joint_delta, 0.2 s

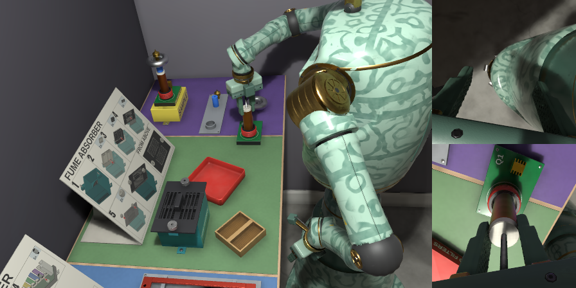R joints 72 26 -82 111 110 -117 -20, 388 -70 958, 0 0 -100, -62 -79 0, 31. L joints -41 35 -31 108 -10 -34 38, 95 209 671, 37 -21 -91, -51 -86 -1, 71. Torso joints 379. Base. Camera -147 921 1750, 44 -64 -64, -87 -47 -13

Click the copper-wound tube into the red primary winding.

R489499500493486506490470 L502501499500503498500500 B500500500
